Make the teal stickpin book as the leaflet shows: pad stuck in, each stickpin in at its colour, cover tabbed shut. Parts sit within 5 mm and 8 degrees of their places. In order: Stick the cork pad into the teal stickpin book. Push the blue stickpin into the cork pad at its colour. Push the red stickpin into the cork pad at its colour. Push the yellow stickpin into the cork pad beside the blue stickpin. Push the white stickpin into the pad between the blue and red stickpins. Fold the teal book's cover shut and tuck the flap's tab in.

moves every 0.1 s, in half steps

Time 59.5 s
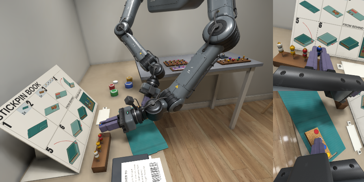C529 R499607390456570444414450504000e479524486 L458592350403519485485502599012e572522377

L499454507502498492500
L502478520507498475500e524444449
L508506539513496454500e514434448
L515534558516494431500e494430453
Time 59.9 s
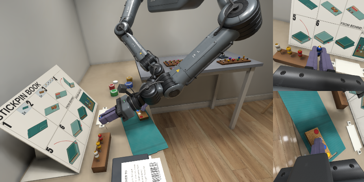C529 R499607390456570444414450504000e479524486 L459590356412544485482499598012e577511366

L520548571519496416500e448424461
L523548572519494413500e401420476
L527544568518492414500e359424502
L530542568517492412500e334444539
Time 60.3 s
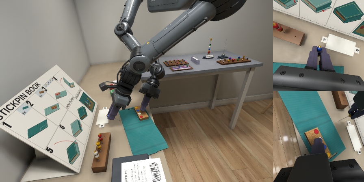C529 R499607390456570444414450504000e479524486 L463599371449586491478497597012e558495361

L531536563517492412500e333478579
L528528558516492427500e361504595
L523522549512492445500e390512597
L518522540511494455500
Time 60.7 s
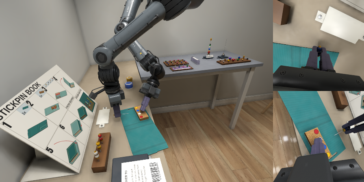C529 R499607390456570444414450504000e479524486 L469606382501600501472499596012e529493378

L517526534507496468500
L521534525504498484500
L523532512
L514514508
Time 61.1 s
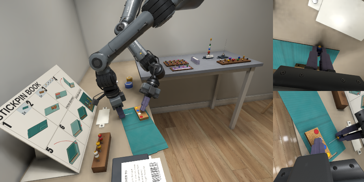C529 R499607390456570444414450504000e479524486 L474612388516599505470500595012e520499392

L508504502500500500500
hold
hold
hold
L506500503
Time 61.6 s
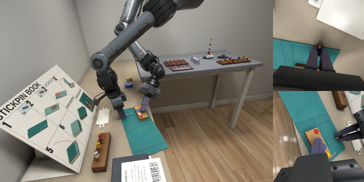C529 R499607390456570444414450504000e479524486 L474612388516599505470500595012e521499391

L513500506
L515500505
L516500504
L522500506
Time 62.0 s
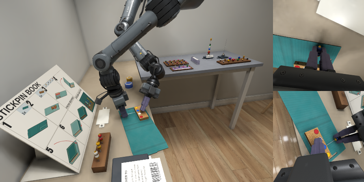C529 R499607390456570444414450504000e479524486 L477612389516599505470500595012e524498387

L525500507
L528500509
L529500511
L528500509
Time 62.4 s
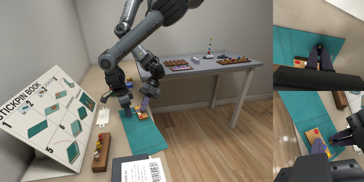C529 R499607390456570444414450504000e479524486 L483612391516599505470500595012e529498381

L526502508
L519502505
L512502505
L506500503
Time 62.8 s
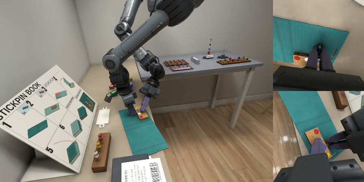C529 R499607390456570444414450504000e479524486 L487612392516599505470500595012e532498378

hold
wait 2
L500500500500498500510
L500500500500498500505
hold
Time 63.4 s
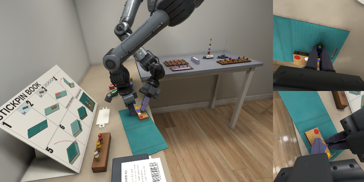C529 R499607390456570444414450504000e479524486 L487612392516599505469500595012e532498378

hold
hold
hold
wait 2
L494476497499500503509
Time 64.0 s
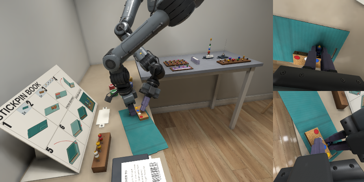C529 R499607390456570444414450504000e479524486 L487612392516599505469500595017e532498378

L481452488498500508500
L456456463492500526500
L439474441486500547500
L449484426479500565500
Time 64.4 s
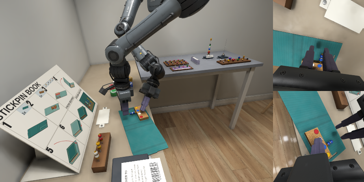C529 R499607390456570444414450504000e479524486 L476603382490599496469500595026e539492369

L468486419478500575500
L482486423479500576500e649526450
L486484427479500572500e644550478
L491484427480498569500e621560502
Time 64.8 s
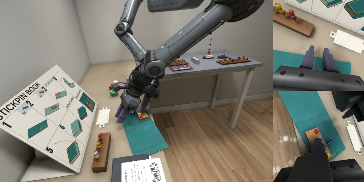C529 R499607390456570444414450504000e479524486 L472600366441578481469500595026e568496359

L490480425480498569500e593570523
L493480423476498571500e564578540
L495480422476498571500e525582552
L492480429477498568500e490588568
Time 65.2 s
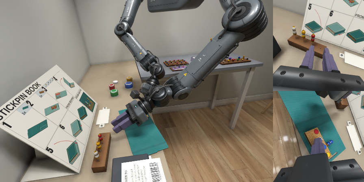C529 R499607390456570444414450504000e479524486 L470595349411535470468499595026e581512367

L483496450483500547500e465578568
L476514474491500524500
L480512486
L492508498
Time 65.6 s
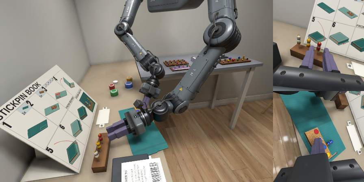C529 R499607390456570444414450504000e479524486 L466596343407518468468500595026e574524378

L499504498
hold
hold
hold
L486504496499502498496
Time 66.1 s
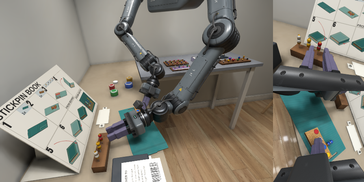C529 R499607390456570444414450504000e479524486 L466597343407518468468500595026e573524379

L471506494501502497500
L467504494
L475506493
L486504496499500498500
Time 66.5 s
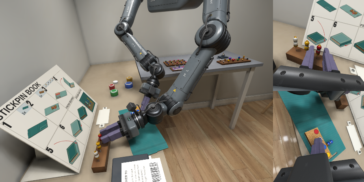C529 R499607390456570444414450504000e479524486 L459598341407519469469500595022e567526382

L495502499
hold
L500500500
hold
hold
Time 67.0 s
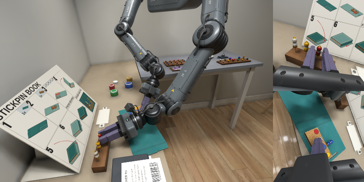C529 R499607390456570444414450504000e479524486 L458598341407519469468501595022e566526382

L500500500500500500478
hold
hold
hold
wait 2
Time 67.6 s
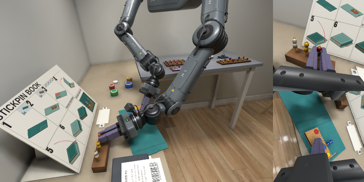C529 R499607390456570444414450504000e479524486 L458598341407519469468501595012e565526382

L503500501
L501486502
L500472500
L500456500
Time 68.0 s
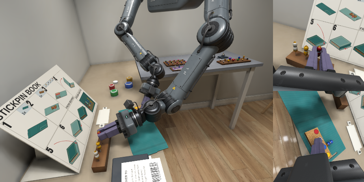C529 R499607390456570444414450504000e479524486 L458595341407519469468501595012e568523379

L501450502501500497500
L501464511506500483500
L506490527511502466500
L511520544518502446500e508426445
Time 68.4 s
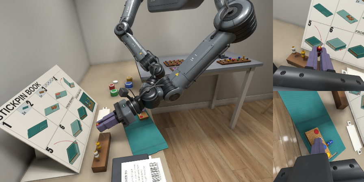C529 R499607390456570444414450504000e479524486 L459588345412538471469500595012e575513368

L518542559525502426500e470410448
L523544561526502421500e432406461
L527542560523502420500e396414483
L531542558523502420500e365432513
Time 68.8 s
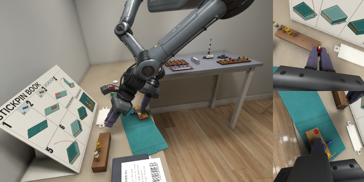C529 R499607390456570444414450504000e479524486 L463597357442579482470500596012e563494360

L531538558523500415500e352460547
L531532554522498421500e355494576
L525524548518498439500
L518518536514498455500
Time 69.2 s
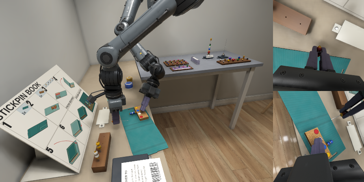C529 R499607390456570444414450504000e479524486 L470604369496600499471500596012e535490372

L517518530511498464500
L516518528510500469500
L518526524506500478500
L522534518503500489500
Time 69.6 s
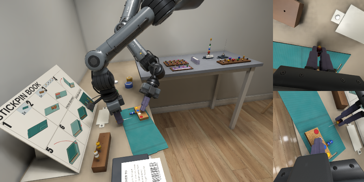C529 R499607390456570444414450504000e479524486 L473608374515599505470500595012e520497391

L521528509
L514512504
hold
hold
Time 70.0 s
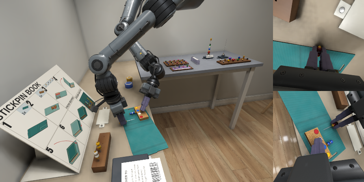C529 R499607390456570444414450504000e479524486 L476612375517598505470500595012e521499392

hold
L508500498
L514502497
L519504501
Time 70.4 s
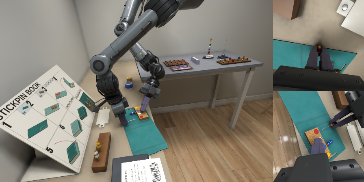C529 R499607390456570444414450504000e479524486 L477612375516598505470500595012e522499389

L521502504
L519500505
L517500506
L520502507
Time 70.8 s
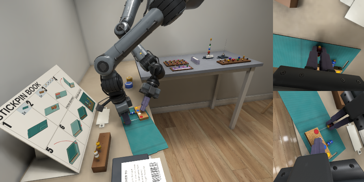C529 R499607390456570444414450504000e479524486 L482612376516598505470500595012e527497383

L525500507
L527500507
L530500508
L528500509
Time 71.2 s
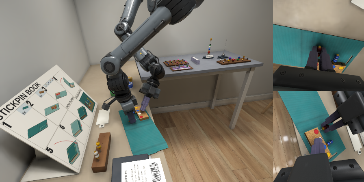C529 R499607390456570444414450504000e479524486 L488612378516599505470500595012e532496377

L525500507
L519500505
L512500505
hold
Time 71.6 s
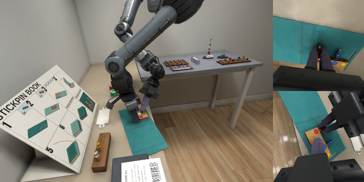C529 R499607390456570444414450504000e479524486 L491612379516598505470500595012e536496374

L503502501
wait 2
L502500499500500500510
L502500499500500500505
hold
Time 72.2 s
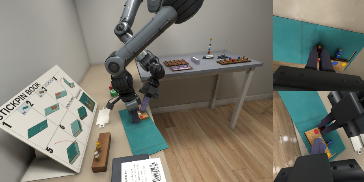C529 R499607390456570444414450504000e479524486 L491612379516599505470500595013e536496374

hold
hold
hold
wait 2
L492474498499500503509
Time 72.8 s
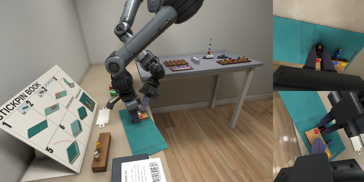C529 R499607390456570444414450504000e479524486 L491612379516598505470500595017e536496374

L480452489496500509500
L455456466490498527500
L437474446485498546500
L443484431478496563500
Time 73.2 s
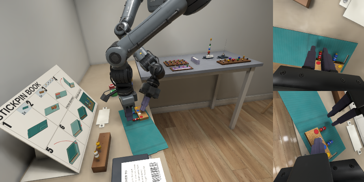C529 R499607390456570444414450504000e479524486 L482604372497600498469501595026e543490366

L459486429473494573500
L474486434473492573500e635528462
L479484438474492572500e626552486
L482484436473492570500e603564508
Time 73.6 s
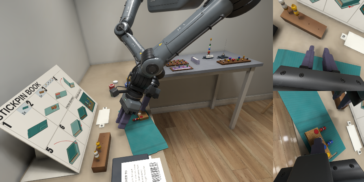C529 R499607390456570444414450504000e479524486 L475601359453586480464503593026e569495358

L484480435472492569500e578576527
L488480435472492569500e548586544
L488480435472494569500e509588557
L487482441472494564500e477594573
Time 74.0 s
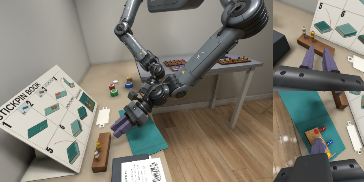C529 R499607390456570444414450504000e479524486 L471596345420547462457501590026e579512367

L479496455480496546500e458578577
L475512473490498522500
L480512486496498509500
L493510495
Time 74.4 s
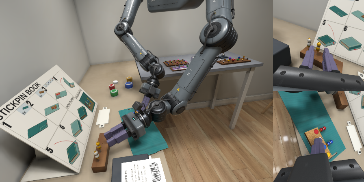C529 R499607390456570444414450504000e479524486 L466596335412518456455500589026e570524379

hold
L500500500
hold
hold
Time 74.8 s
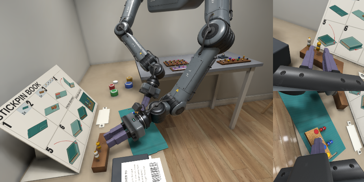C529 R499607390456570444414450504000e479524486 L466596335412517455455500589026e569525380

L487504494502500499497
L471506486
L467506487502500499500
L475508489501500497500
